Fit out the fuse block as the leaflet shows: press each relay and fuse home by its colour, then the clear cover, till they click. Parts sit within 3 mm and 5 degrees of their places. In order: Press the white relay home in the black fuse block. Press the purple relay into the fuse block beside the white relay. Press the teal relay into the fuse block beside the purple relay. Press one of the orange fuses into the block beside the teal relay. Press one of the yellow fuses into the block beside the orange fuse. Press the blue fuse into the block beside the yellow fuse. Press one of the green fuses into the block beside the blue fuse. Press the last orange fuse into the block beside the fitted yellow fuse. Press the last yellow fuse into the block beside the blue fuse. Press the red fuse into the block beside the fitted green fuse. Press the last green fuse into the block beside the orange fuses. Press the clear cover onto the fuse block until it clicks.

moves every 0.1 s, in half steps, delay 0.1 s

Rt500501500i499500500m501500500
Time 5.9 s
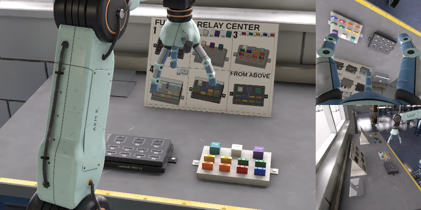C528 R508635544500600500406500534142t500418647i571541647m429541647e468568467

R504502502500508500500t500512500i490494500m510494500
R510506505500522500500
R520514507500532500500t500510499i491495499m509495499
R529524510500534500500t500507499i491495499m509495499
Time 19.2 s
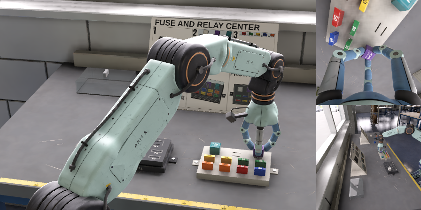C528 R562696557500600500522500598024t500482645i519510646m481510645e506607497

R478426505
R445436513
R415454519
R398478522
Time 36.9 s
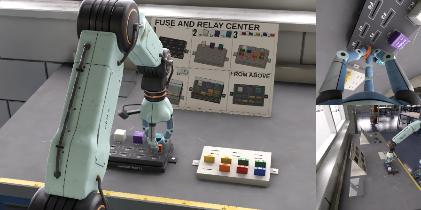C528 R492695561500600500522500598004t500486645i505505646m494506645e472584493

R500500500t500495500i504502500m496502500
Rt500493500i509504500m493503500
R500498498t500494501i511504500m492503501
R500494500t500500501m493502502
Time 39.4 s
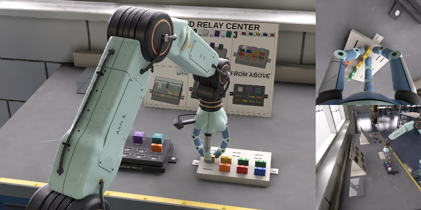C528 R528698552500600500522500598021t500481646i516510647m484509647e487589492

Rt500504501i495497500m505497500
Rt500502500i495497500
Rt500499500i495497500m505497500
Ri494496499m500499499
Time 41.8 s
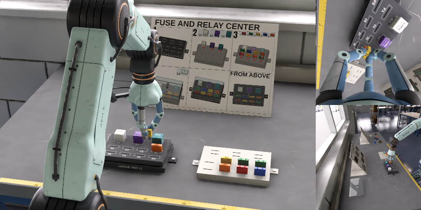C528 R484684562501600499522500598003t500487646i505505645m495505644e468579488

R496530500
R498518498
R500506500
hold
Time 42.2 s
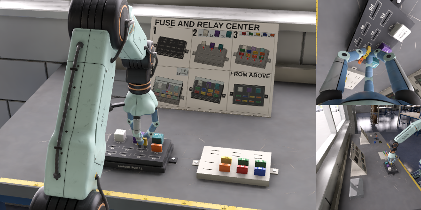C528 R482691563500600500522500598003t500487646i505505645m495505644e468581491

hold
hold
R500504500
R500510502
R500516500
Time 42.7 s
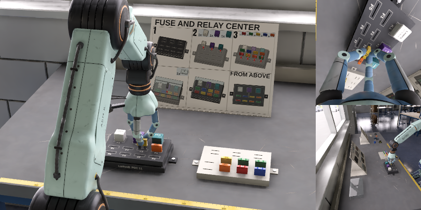C528 R482691563500600500522500598003t500487646i505505645m495505644e468582491

R500520500
R500524500
R500526500
R500526498
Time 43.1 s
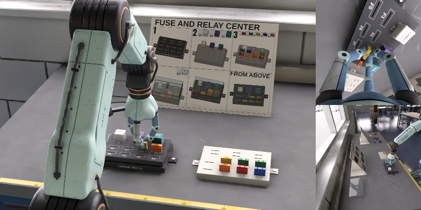C528 R482694563500600501522499598002t500487646i505505645m495506644e468583493

R500524500
R500520500
hold
hold
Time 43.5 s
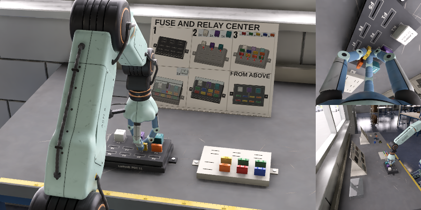C528 R482695563500600501522499598002t500488645i505506645m495506644e468583493

R500512498t500512494i486490490m514490491
R500504498t500499500i499500500m501500500
R500502500t500498500i502501500m498501500
Rt500496500i503502500m497502500
R500502498t500494500i508503500m493503500
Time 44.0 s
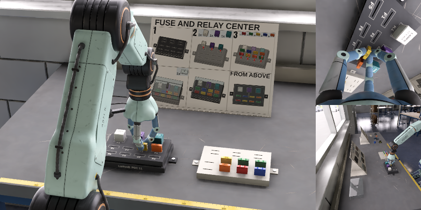C528 R482695563500600500522500598006t500485646i506507646m493507645e468583493

R500498498t500493501i509503501m492502501
R500496500t500498500i510502501m490502501
R500496500i508502501m491502501
R500486500t500501500i506501501m493502501
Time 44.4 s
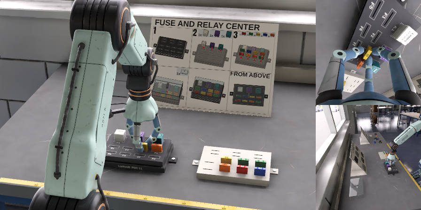C528 R482695563500600500522500598021t500479646i515509646m486509646e468583493

R504472500i502501500m498501501
R522460493i499500500m501500500
R547456483
R574468475i498499500m502499500
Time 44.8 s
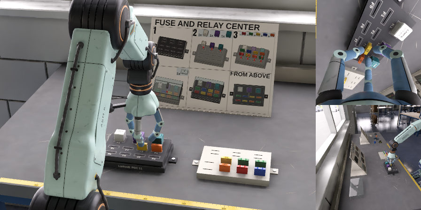C528 R484690562500600500522500598026t500480646i519511646m481511647e469581490

R590486470
R598494466
R600498464
R598500466
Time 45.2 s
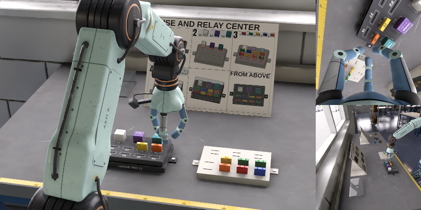C528 R502685556499600501522500598024t500480646i517510646m483510647e474579486

R598502466
R600502464
R598500466
R598500466
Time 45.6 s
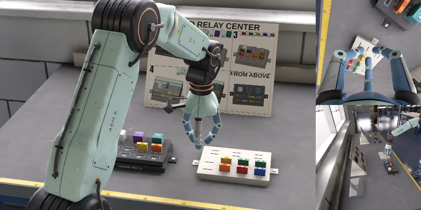C528 R524685549499600500522500598024t500480646i517510646m483510647e482581485

R596502466
R596504466
R594510466
R584524471
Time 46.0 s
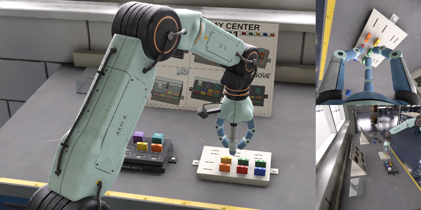C528 R545685541499600500522500598024t500480646i517510646m483510647e492585484

R565538478
R537546486
R514546495
R502536498
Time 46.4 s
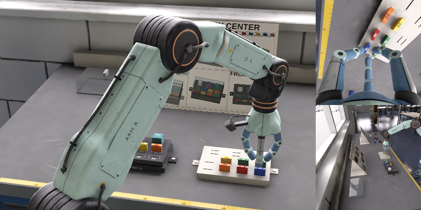C528 R559693536499600500522500598024t500480646i517510646m483510647e501591485

R500522500500500498500
R498512500
hold
hold
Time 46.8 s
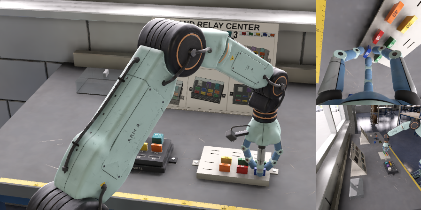C528 R560698536500600500522500598024t500480646i517510646m483510647e502594487

hold
Rt500504500i496498500m504498500
hold
Rt500505500i496498500m504498500
Rt500505500i496498500m504497500
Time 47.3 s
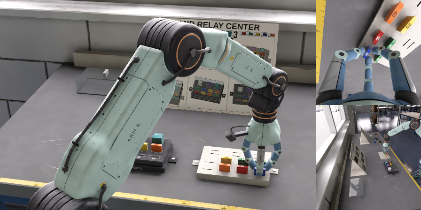C528 R560698536500600500522500598018t500483646i515509647m485509647e502593487

Rt500505500i496498500m504497500
Rt500499500i496497500m505497500
Ri495496499m501499499
Ri495496499
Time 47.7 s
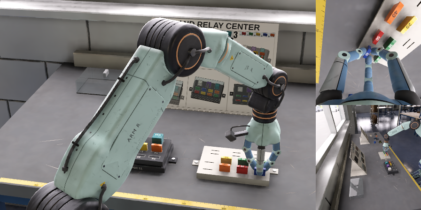C528 R560698536500600500522500598012t500485647i512508647m488507647e502593487

Ri495496499
Rt500507497i494496496m507496496
Rt500517492i484490488m519489489
Rt500525486i475485479m527484480
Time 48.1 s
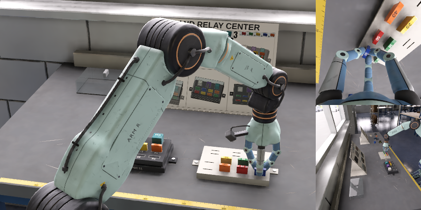C528 R560698536500600500522500598009t500483647i507505647m490506646e502593487

R500492500t500525485i474483476m527484478
R500480500
R498458502
R492434503
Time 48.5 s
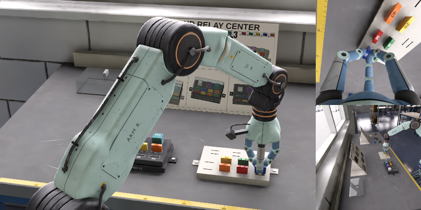C528 R560696536500600500522500598002t500486646i505505645m495505644e501593486

R469426510
R435440522
R412466531
R402484534
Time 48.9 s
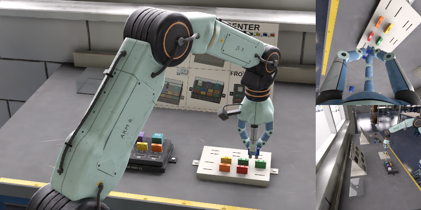C528 R552683538500600500522499598002t500486646i505505645m495505644e494586483

R402496534
R398498534
R398500534
R398500534
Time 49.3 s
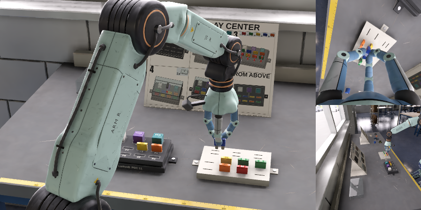C528 R531681546501600500522500598002t500486646i505505645m495505644e484580483

R400500534
R398500536
R400500536
R398500534
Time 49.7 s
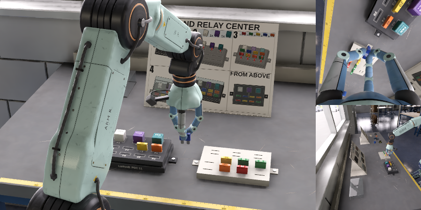C528 R508681553501600500522500598002t500486646i505505645m495505644e475578483

R400500534
R398502534
R404508532
R414516529
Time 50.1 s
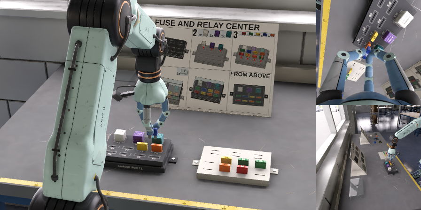C528 R486681560501600500522500598002t500486646i505505645m495505644e468578486

R438526522
R465538512
R486540505
R496530500
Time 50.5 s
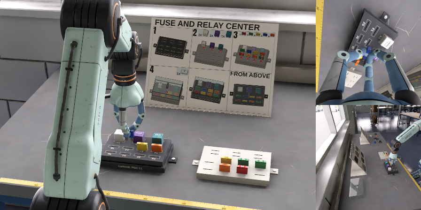C528 R472686565501600500522500598002t500486646i505505645m495505644e464580490

R500518498
hold
hold
hold
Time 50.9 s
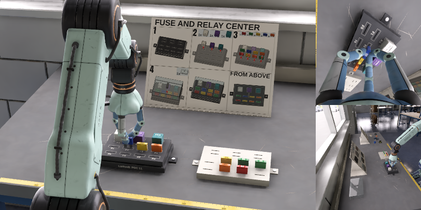C528 R472691565500600500522500598002t500486646i505505645m495505644e464582492

R500504502498500502500
R498510504496500502500
R498516504
R500520502
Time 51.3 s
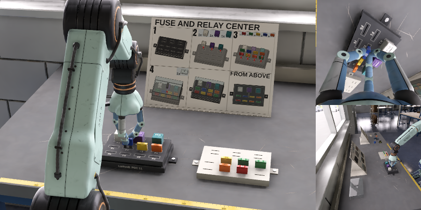C528 R471692566500600499522502598002t500486646i505505645m495505644e465583493

R500522498
R500524498
R500524498
R500524500
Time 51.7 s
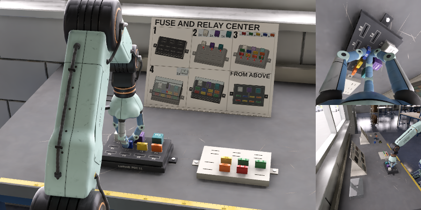C528 R471695566500600499522501598002t500487645i505505645m495505644e465584495

R500520498
hold
hold
R500510500t500512494i486490490m513491491
R500502500t500500501i499500500m501500500
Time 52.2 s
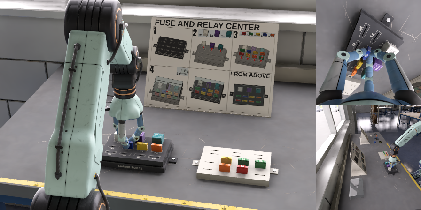C528 R471695566500600499522501598002t500487645i505505645m495506644e465584495

R500502500t500498500i502501500m498501500
R500502498t500496500i503502500m497502500
R500500498t500495499i508503500m493503500
Rt500494500i509503500m490503501
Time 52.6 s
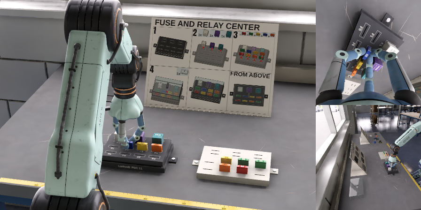C528 R471695566500600499522502598009t500483646i508507645m493507644e465584495

R500498500t500498501i510503501m489503502
R500496502i509503502m490503503
R500486502i507502502m492503503
R504474500i505502501m494503502
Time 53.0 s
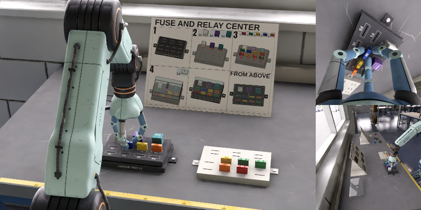C528 R471694566500600499522501598024t500480647i518510646m482510646e465584495

R524462494i499500500m500500501
R549456489m503499499
R573468483i497499500
R592484478i498499500m503499499
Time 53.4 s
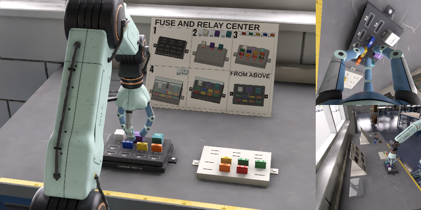C528 R479686564500600499522501598026t500480647i519511647m481511647e466581491

R600494476
R602498476500500498500
R602502476
R600502476
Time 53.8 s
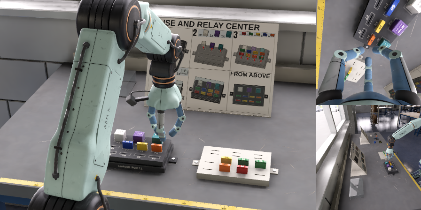C528 R500685559499600499522501598024t500480647i517510647m483510646e473581488

R600500476
R600500474
R600500476502500498500
R602500476
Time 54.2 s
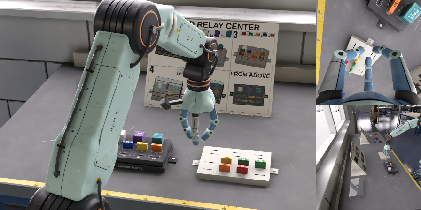C528 R522685554499600499522501598024t500480647i517510647m483510646e481583488

R600500476
R600502476
R602506476
R598510476
